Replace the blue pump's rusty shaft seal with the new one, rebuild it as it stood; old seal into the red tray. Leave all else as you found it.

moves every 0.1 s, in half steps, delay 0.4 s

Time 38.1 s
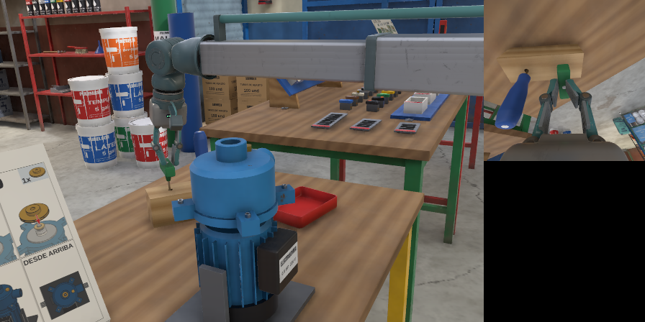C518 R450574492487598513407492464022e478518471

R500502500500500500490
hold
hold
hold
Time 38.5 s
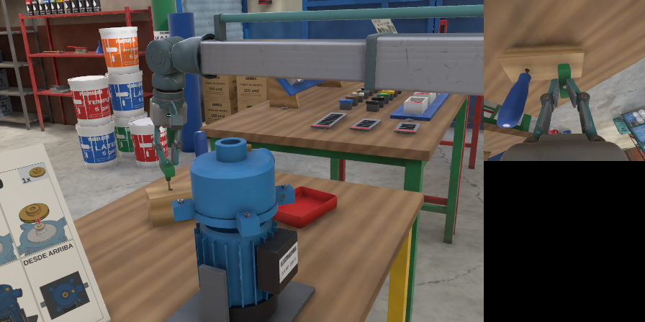C518 R450573492487598513407492465018e479518471

R498504501500500500504
hold
hold
hold
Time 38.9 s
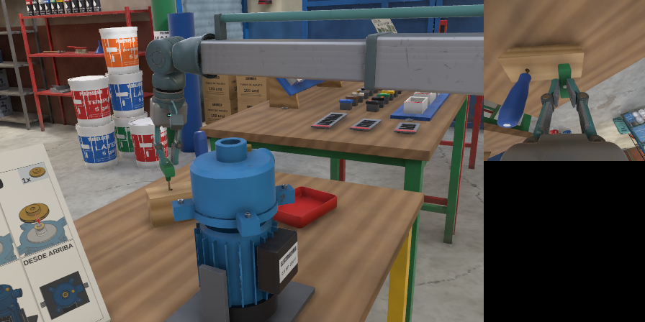C518 R450573492487598513407492465012e479518471

hold
R498496501502506499504
R498488501504512500516
R496486500507524500500
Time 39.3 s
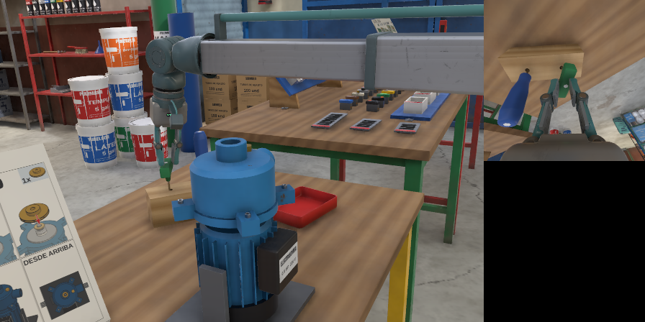C518 R450573492487598513407492465021e479518471

R497486502510532501515
R496492500511538503500
R496496500511536503500
R497498499508524502500
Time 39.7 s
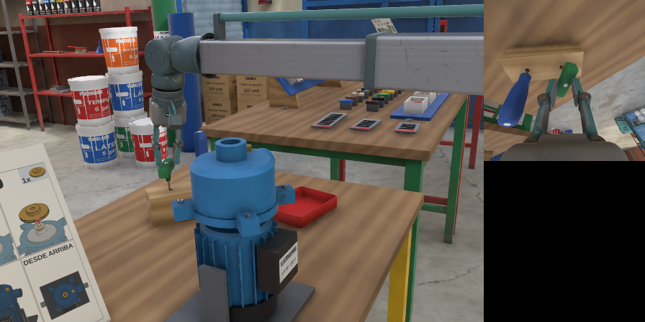C518 R450572492487598515405493468036e478517470

hold
hold
hold
hold
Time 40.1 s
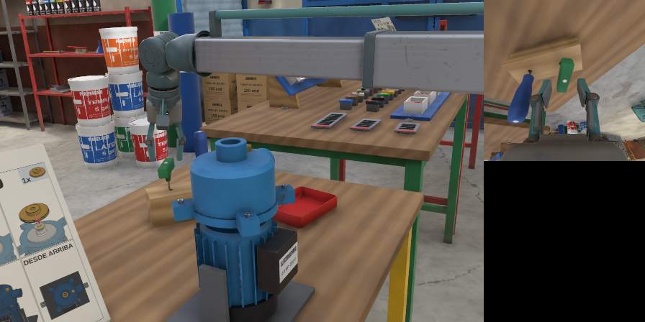C518 R449571492490597523401493488046e476516466

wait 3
R499500498
hold
hold
R503506501492508502503
R505512501482514506506
R508524502476520510500
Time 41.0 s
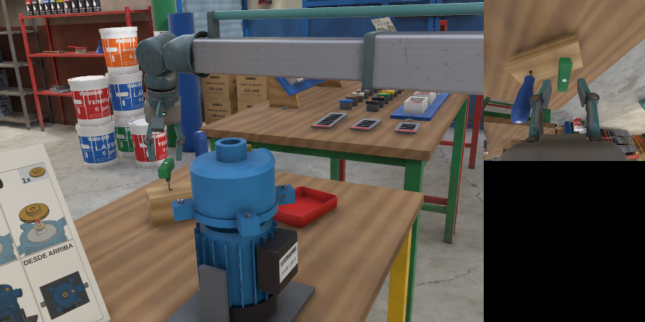C518 R449571492490597524401493491046e476516465

R508532502476520510500
R505546501481514507500
R500556504
R499556505
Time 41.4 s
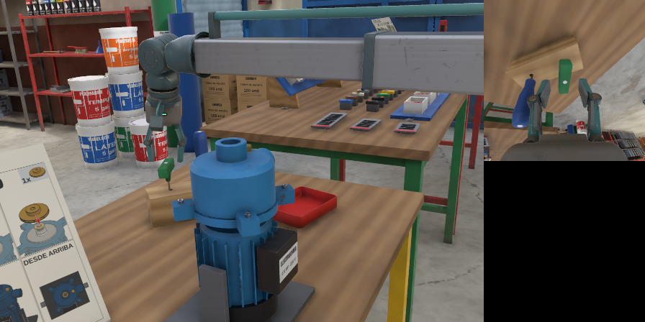C518 R450573492489598518401489498052e477517469

R499548505
R499530503
hold
hold
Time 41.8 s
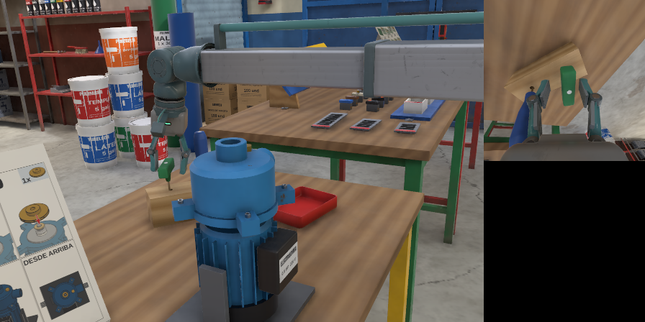C518 R450581493487599510401487505052e478525473

R500502500500500500468
hold
hold
hold
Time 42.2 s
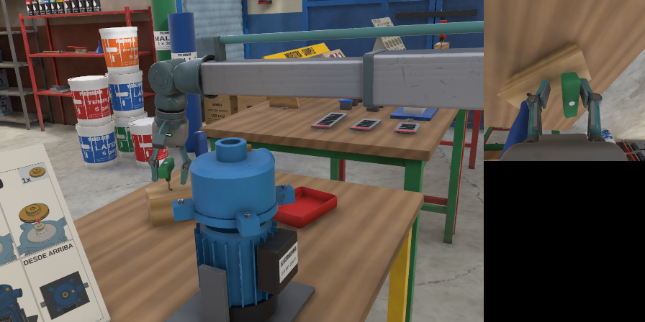C518 R450585493487599510401487505052e478528474

hold
hold
hold
hold
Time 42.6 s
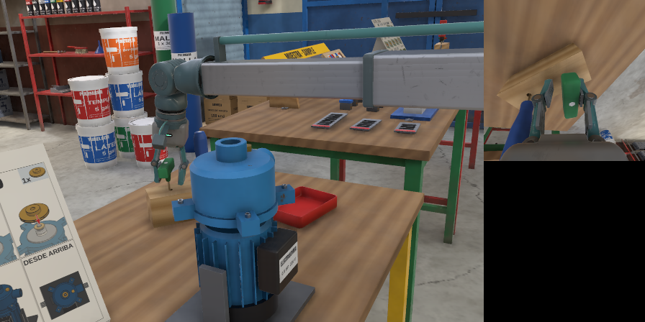C518 R450585493487599510401487505028e478528474

R502486499
R504472500
R506460499
R509458499
R508462498496500500500
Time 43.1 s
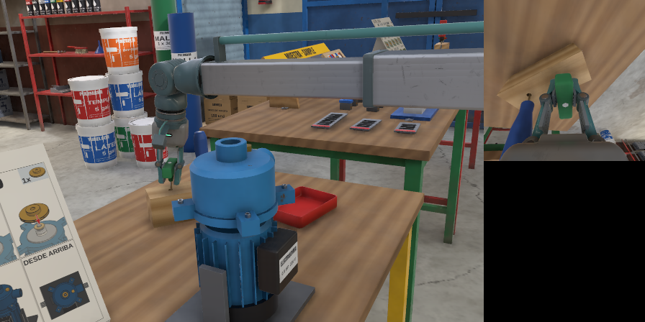C518 R450585493487599510401487505022e478528474

R506466499493500500500
R505470497491500501500
R502474496489500502500
R501482497
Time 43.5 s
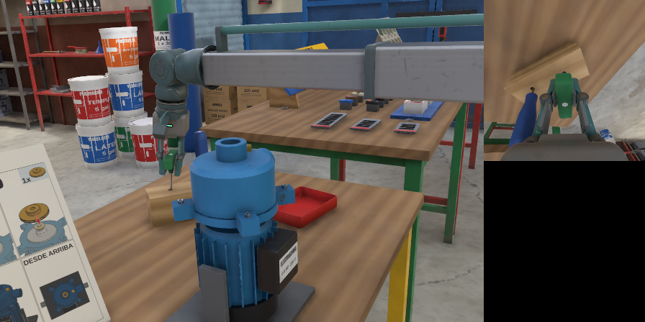C518 R451578493487599510401487505021e480522474

hold
hold
hold
R500498500500500500490
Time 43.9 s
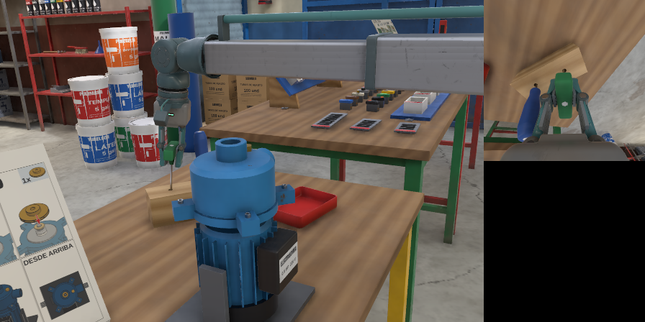C518 R452574493487599504401486506021e480518476

R500498500500500500490
R500500500500500500490
hold
hold
hold
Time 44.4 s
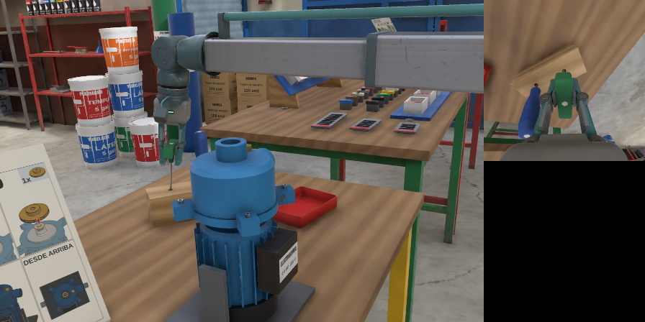C518 R452573492487599504401486506021e480517476

R504474500
R507448500
R512418500
R516404495500502500500
R522400478497514499500
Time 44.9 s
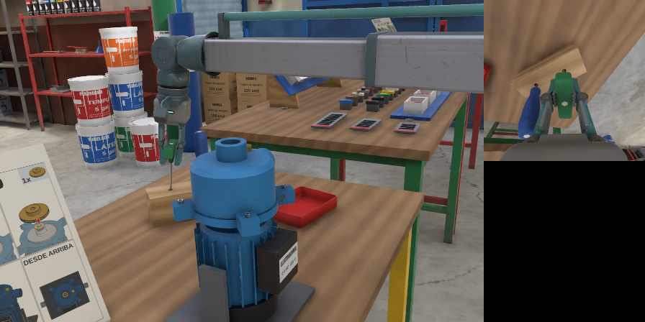C518 R452573492487599504401486506020e480517476

R527400456496528498500
R535414426494548497500
R541426404492566495500
R546438389490576494500
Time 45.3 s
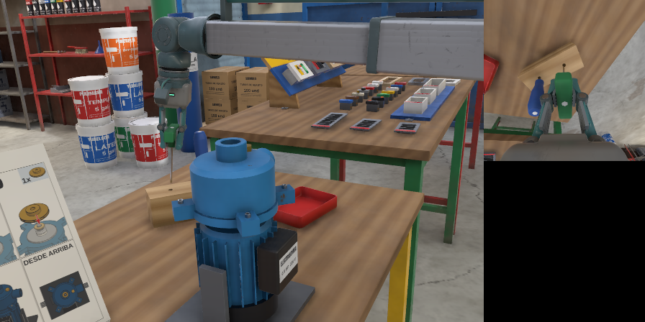C518 R454560492486599504401486507020e483503475

R549440385490582494500
R549442383490582494500
R548440384491582493500
R548442384493582492500
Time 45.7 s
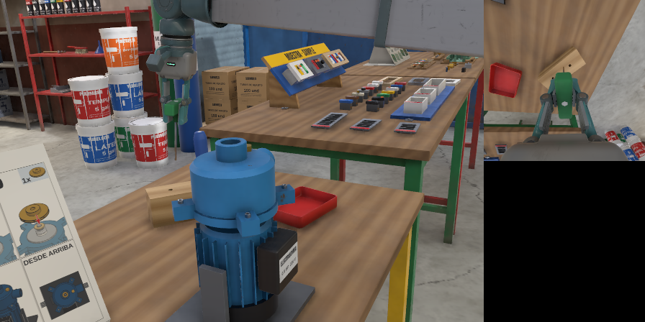C518 R460545479489599504407489536020e488491462

R548442384493584492500
R549442383494584494500
R549442383494584494500
R549440383496582493500
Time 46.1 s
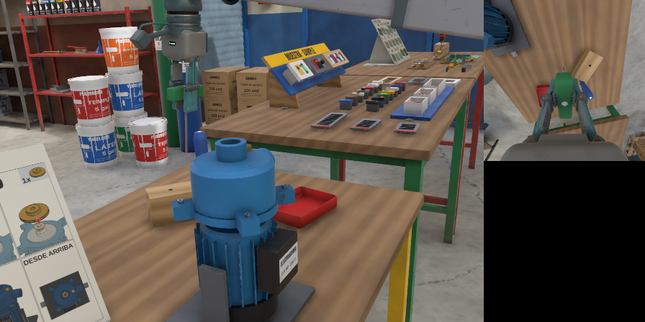C518 R468535460494600502434494575020e494482444

R547448386496580493500
R543480403497570495500
R534518424498556497500
R519548454498536497500
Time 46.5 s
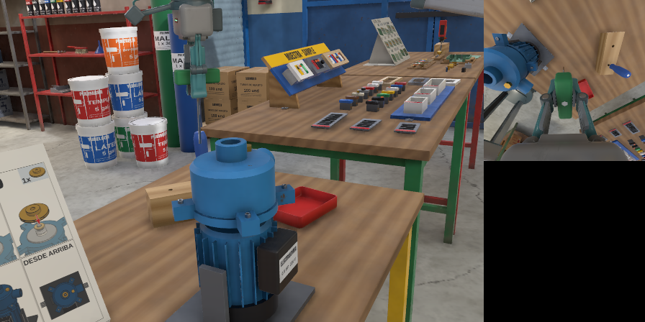C518 R476525440498600501478499597020e500473426

R507556477
R503542494
hold
hold
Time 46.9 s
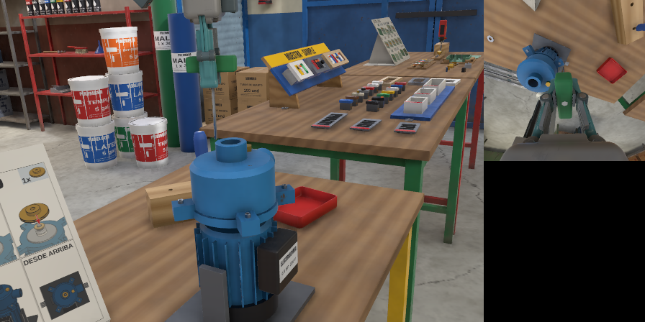C518 R483523424501600500517500599020e505474414

hold
hold
R498518501503500501500
R498534501504500500500
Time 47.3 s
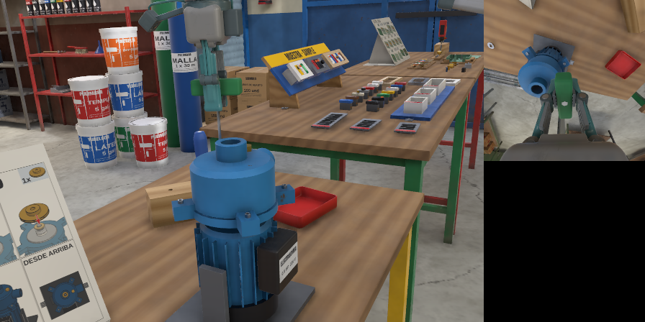C518 R484530422502600499521500598020e505478413

R498536501
R500524500
R500514500
R500512500
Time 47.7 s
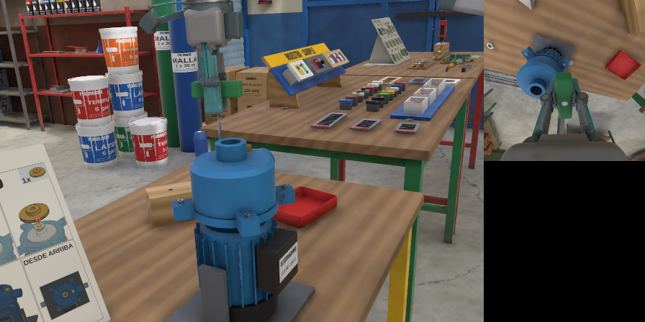C518 R484532422502600500521499598020e505480413

hold
hold
R500508500500464500500
R499510498500428500500
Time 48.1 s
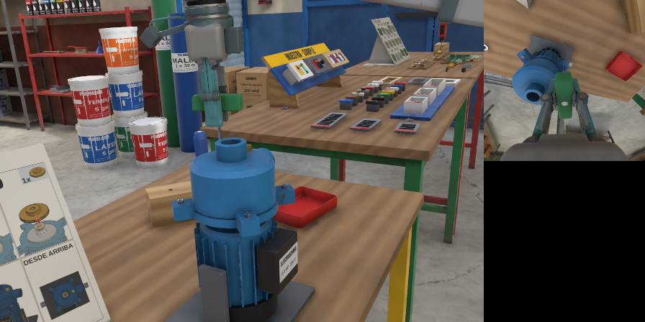C518 R484536422502600501521498598020e505484412

R501510497500390500500
R501510497500368500500
R501510497500356500500
R501510497500350500500
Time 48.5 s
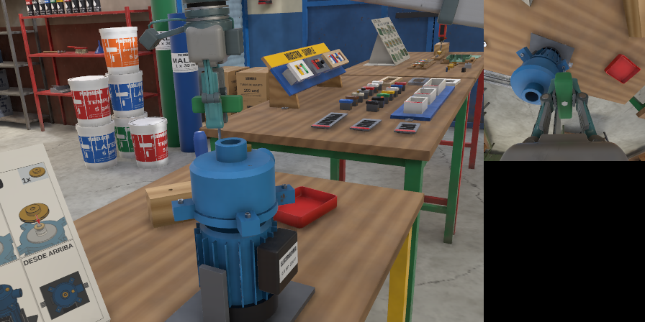C518 R484536422502600501505499600020e505484412

R501510497500350500500
R502510499500348500500
R502510499500348500500
R503510501500348500500
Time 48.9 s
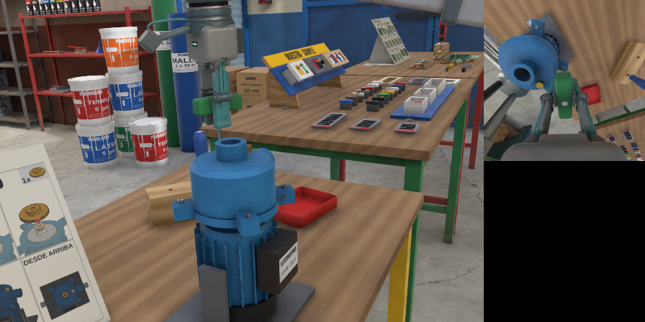C518 R484536422500600502432498573020e507484411

R503510501500348500500
R501510502500348500500
R501510502500348500500
R501510502500348500500
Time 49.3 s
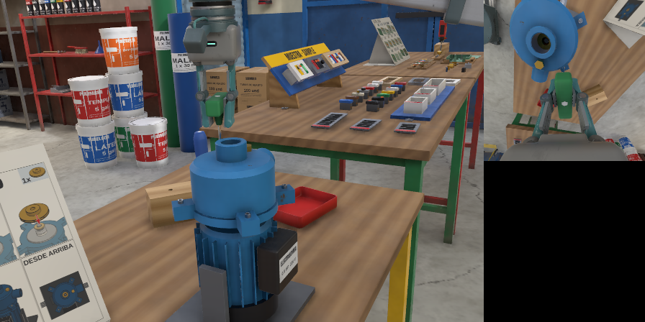C518 R485536421498600502400498494020e508484411

R499510503500348500500
R499510503500348500500
R499508503500348500500
R499508503500348500500
